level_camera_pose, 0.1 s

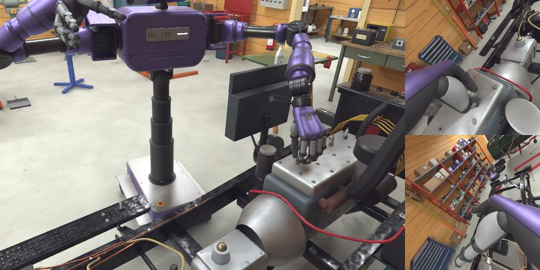R -357 185 1141, 80 27 -54, -59 14 -80, 168, tips 26 -19 216, 37 182 218, 7 183 219, -22 184 213, -49 181 180. L 499 779 1266, 2 100 2, -21 -1 98, 26, tips 27 -56 217, 37 -108 219, 7 -108 219, -22 -109 213, -48 -112 191. Camera 1677, 2 47 88, 100 -5 0
R411546535580527446441514420168t500500500i500500500m500500500r500500500l500500500 L625695567502600502479499598026t500500500i500500500m500500500r500500500l500500500

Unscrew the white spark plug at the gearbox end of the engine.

L625695566501600501494499600026t500501500
